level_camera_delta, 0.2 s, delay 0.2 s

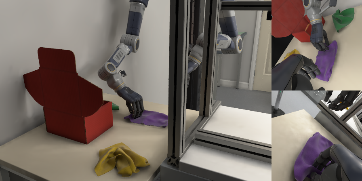R -15 533 1155, 7 100 -3, 91 -7 -41, 5, tips 16 39 123, 21 58 124, 4 59 124, -13 55 122, -28 57 110. L 185 418 1153, 0 100 0, 95 0 31, 30, tips 15 -25 124, 21 -69 125, 4 -69 125, -13 -70 122, -27 -72 109. Base. Camera 549, -1 34 94, 100 3 0

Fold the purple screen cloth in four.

R502492500500500500496t500502499i500498500m500500500r500500500l500501500 L500500500500500500501t500500500i500500500m500500500r500501500l500500500 B500500500
